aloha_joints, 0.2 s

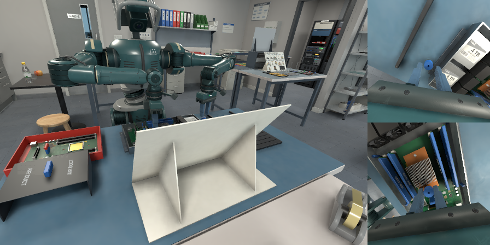R joints 89 20 -93 104 -92 87 3, 396 -18 62, 0 0 -100, 99 -15 0, 24. L joints 91 68 -97 126 -93 85 78, 355 265 56, -1 0 -100, 34 -94 0, 33. Torso joints 397. Base. Camera 1068 -214 419, -80 40 -44, 43 90 5
[1.588, 1.190, -1.693, 2.205, -1.615, 1.487, 1.363, 0.30, 1.558, 0.342, -1.630, 1.819, -1.597, 1.512, 0.060, 0.22, 0.397, 0.000, 0.000, 0.000]

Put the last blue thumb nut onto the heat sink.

[1.589, 1.190, -1.693, 2.207, -1.615, 1.487, 1.365, 0.30, 1.551, 0.347, -1.621, 1.827, -1.604, 1.518, 0.552, 0.16, 0.398, 0.000, 0.000, 0.000]
